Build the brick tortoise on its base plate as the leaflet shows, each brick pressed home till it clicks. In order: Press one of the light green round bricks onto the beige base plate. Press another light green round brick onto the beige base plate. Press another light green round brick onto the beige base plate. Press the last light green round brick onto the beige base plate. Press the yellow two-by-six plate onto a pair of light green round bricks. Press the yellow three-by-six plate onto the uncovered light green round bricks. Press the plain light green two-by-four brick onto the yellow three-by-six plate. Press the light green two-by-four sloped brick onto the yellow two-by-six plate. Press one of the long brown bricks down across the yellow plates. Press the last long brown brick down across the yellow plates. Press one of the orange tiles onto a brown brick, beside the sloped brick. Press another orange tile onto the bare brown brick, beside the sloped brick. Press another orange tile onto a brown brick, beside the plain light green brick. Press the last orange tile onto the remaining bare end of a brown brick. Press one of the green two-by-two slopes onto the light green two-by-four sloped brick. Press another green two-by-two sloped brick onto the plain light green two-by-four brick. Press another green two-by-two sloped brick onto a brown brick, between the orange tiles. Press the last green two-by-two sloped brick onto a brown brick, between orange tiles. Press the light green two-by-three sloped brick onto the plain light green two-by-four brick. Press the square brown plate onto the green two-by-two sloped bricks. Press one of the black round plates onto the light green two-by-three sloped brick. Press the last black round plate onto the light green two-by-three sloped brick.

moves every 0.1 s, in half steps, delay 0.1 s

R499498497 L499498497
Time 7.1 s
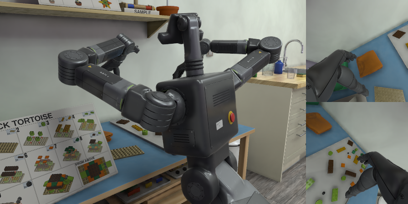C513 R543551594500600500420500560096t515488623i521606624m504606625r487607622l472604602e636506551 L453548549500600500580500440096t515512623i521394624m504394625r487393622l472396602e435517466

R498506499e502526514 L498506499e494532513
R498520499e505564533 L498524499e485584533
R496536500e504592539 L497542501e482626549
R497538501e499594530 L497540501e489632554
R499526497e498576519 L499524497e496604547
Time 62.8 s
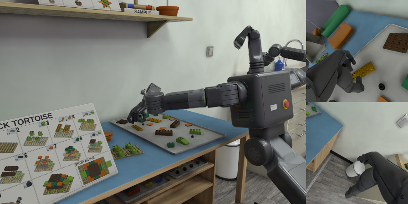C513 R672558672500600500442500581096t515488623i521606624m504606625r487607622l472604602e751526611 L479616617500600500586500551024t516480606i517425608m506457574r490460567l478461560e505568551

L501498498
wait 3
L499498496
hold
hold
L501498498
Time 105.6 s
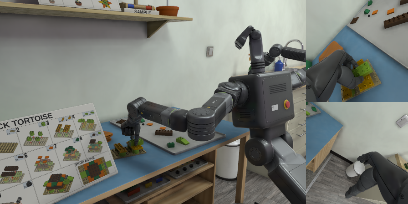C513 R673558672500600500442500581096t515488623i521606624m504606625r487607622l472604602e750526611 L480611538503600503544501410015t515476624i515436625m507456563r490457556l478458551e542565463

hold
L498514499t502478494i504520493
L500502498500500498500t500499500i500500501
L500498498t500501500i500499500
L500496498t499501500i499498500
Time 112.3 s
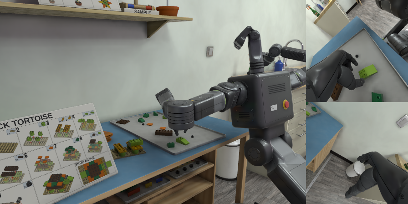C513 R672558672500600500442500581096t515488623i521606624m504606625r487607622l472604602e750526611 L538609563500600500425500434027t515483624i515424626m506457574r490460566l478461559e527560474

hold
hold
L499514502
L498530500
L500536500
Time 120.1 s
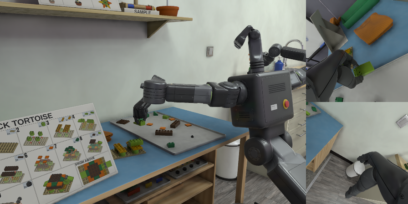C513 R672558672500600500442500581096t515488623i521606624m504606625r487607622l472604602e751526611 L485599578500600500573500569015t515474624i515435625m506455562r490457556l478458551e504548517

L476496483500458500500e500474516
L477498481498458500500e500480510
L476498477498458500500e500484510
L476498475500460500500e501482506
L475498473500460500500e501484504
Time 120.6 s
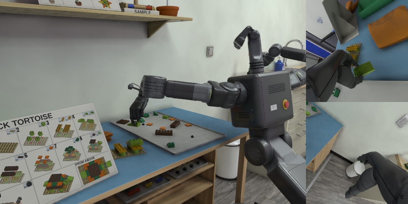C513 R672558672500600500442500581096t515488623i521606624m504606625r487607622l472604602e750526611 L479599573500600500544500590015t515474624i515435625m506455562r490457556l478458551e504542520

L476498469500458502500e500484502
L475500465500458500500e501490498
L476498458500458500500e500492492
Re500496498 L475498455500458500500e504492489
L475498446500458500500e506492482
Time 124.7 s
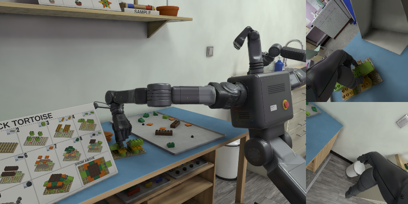C513 R672558672500600500442500581096t515488623i521606624m504606625r487607622l472604602e750526610 L463611529500600500457500590019t515477624i515432626m506455562r490457556l478458551e508548502

L500470502t500508500i500492500m500501504r500502504l501502502e502482501
Re501490498 L499456506500502500500t500506500m500502507r500501503l500501503e501464506
Re500500502 L495452532500512500500i500495500m500501508r500502507l501502506
L490462562500524500500m500501507r500500504l500500504
L488474587500534500500m500500505r500500504
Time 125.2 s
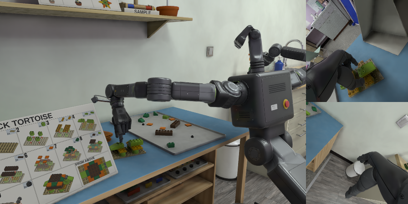C513 R672558672500600500442500581096t515488623i521606624m504606625r487607622l472604602e751525610 L463603533500600500462500592028t515483624i515424626m506456570r490459561l478460555e508543503

L486486600500540500500r500500502l500500502
L490496599500542500500r500500502
L494500598500542500500t500499500m500500501
L499500593500542500500r500501501l500500501
L503498590500542500500r500501501
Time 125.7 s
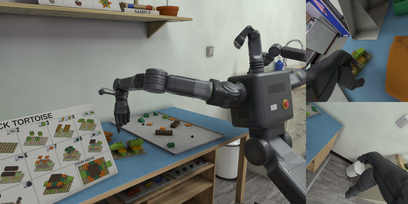C513 R672558672500600500442500581096t515488623i521606624m504606625r487607622l472604602e751526611 L460601556500600500494500600028t515483624i515424626m506457574r490458564l478460558e505537520

L506498587500542502500
L510498586502542501500r500501501
L515498581500542500500l501501501
L518498578500542500500
L522498575500542500500
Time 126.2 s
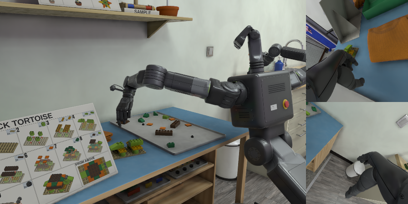C513 R672558672500600500442500581096t515488623i521606624m504606625r487607622l472604602e751526611 L462601577500600499530500595027t515482624i515424626m506457574r490460566l478461559e504534533

L525498572502540500500
L529498569502542500500e507486531
L532498566502542500500
L537498563500540500500
L541496560500540500500
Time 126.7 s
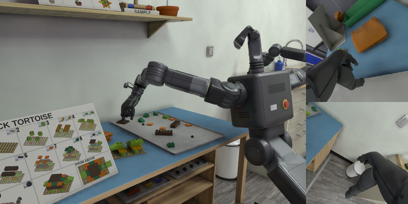C513 R672558672500600500442500581096t515488623i521606624m504606625r487607622l472604602e751526611 L469601595500600500561500579027t515482624i515424626m506457574r490460566l479461560e505532542

L544498557500542500500
L548498555502542500500
L553498551502542500500
L557498548500542500500e501502512
L560498545500542500500
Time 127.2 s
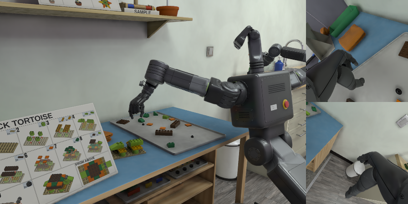C513 R672558672500600500442500581096t515488623i521606624m504606625r487607622l472604602e751526611 L480601609500600500585500553027t515482624i515424626m506457574r490460566l479461560e507530546

L561500543502540500500
L567498540502540500500
L572498536500542500500
L576498536500542500500
L580498533500542500500e508488517
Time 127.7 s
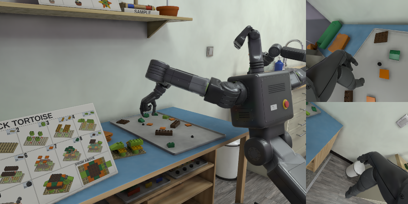C513 R672558672500600500442500581096t515488623i521606624m504606625r487607622l472604602e751526611 L497601619500600500598500520027t515482624i515424626m506457574r490460566l479461560e507530550

L581498528500540500500e508488519
L586498525502542500500e511486520
L589498522501542498500e510486518
L595498519500542498500
L596502516500540500500
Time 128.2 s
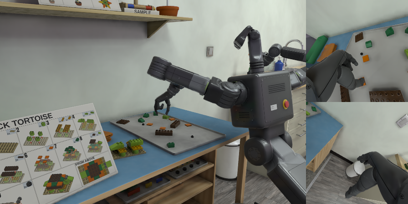C513 R672558672500600500442500581096t515488623i521606624m504606625r487607622l472604602e751526611 L518601626500600500599500484027t515482624i515424626m506457574r490460566l479461560e510527554

L594506515500538500500
L578522508500530498500
L554538504500522498500
L529544501e504516524
L510540500
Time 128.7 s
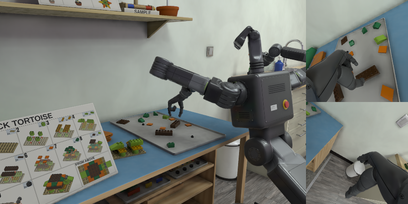C513 R672558672500600500442500581096t515488623i521606624m504606625r487607622l472604602e750526611 L537606629500600499591500459027t515482624i515424626m506457574r490460566l479461560e512528562

L500522498
hold
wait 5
L499498496
hold
hold
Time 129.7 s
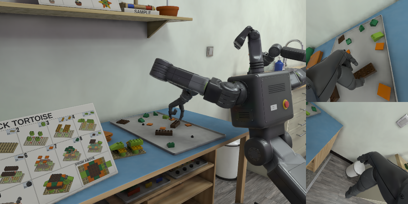C513 R672558672500600500442500581096t515488623i521606624m504606625r487607622l472604602e751526611 L537610629500600500591500459027t515482624i515424626m506457574r490460566l479461560e512530564

hold
L497516497
L497532497
L497538497500502500500
L500530498t499498500i500504500
L500518498t499495500i500506500
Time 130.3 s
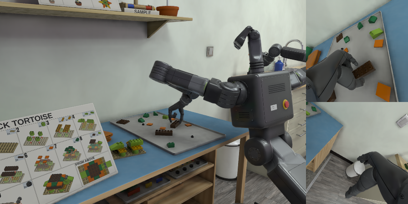C513 R672558672500600500442500581096t515488623i521606624m504606625r487607622l472604602e751526611 L537616629500600499591500458027t515482624i515424626m506457574r490460566l479461560e512533565

L499510496i500506500
Lt500496500i500506500
L498500499t500497500i500506500
Lt500497500i500506500
L500498498t500496500i500507499
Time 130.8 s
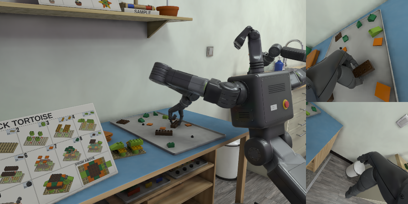C513 R672558672500600500442500581096t515488623i521606624m504606625r487607622l472604602e750526611 L537618629500600500591500458018t515477624i515432626m506457574r490460566l479461560e511535566

L500496498t501489498i501512497m500500499r500500499l500500499
Lt503477493i504524491m500500497r500500497l500500497
L500492498t504466487i506532485l501500497
L500486498m500500497r500500497
L500472498t503466487i506533485m500500497r500500497l501499497e503480493
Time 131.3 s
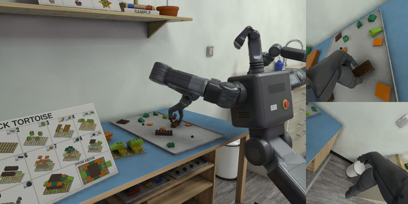C513 R672558672500600500442500581096t515488623i521606624m504606625r487607622l472604602e750526611 L537617629500600500591500458014t515475624i516435625m507457572r490460563l479461557e511535566

L500458498m500500497e504472489
L500436498m500500497r500500497e504460481
L494422491m500500497r500500497l500500498e500458465
L473430463500508500500e485470428
L447452432500514500500m500500497r500499498l500500498e468490382
